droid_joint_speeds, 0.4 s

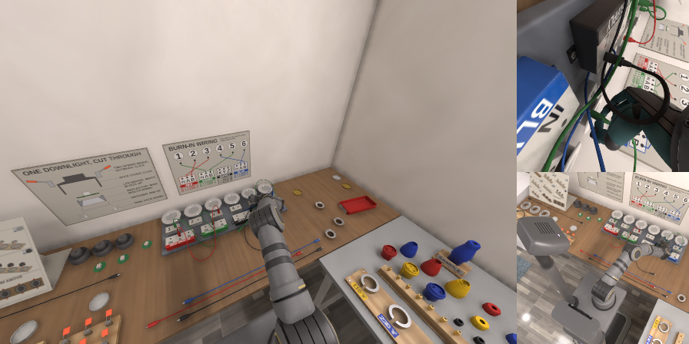R joints 5 71 -31 69 -49 -52 -14, 703 -175 65, 79 -38 -49, 45 89 3, 1, tips 16 29 90, 16 47 91, 6 38 53. Torso joints 566. Base. Camera 20 122 756, 75 -34 -57, -42 -91 0

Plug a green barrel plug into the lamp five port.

[0.01, 0.03, 0.01, -0.03, 0.01, 0.00, -0.01, 1.00, 0.000, 0.000, 0.000, 0.002, -0.004, -0.001, 0.000, 0.000, 0.000, 0.000, 0.000, 0.000, 0.000]
